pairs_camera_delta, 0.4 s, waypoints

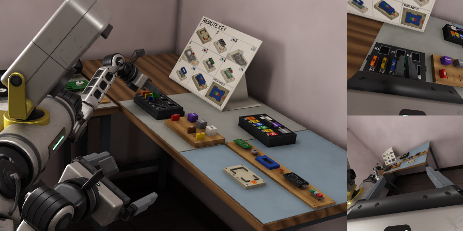R -86 114 1047, 49 -14 86, 74 58 -33, 110. L -65 -92 2110, 67 43 60, 48 36 -80, 7. Base. Camera 792, 7 -92 -37

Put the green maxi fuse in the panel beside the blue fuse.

L: position x=-2 y=+21 z=+8 grip=-7 | base forward=+0 left=+0 turn_left=+0.0
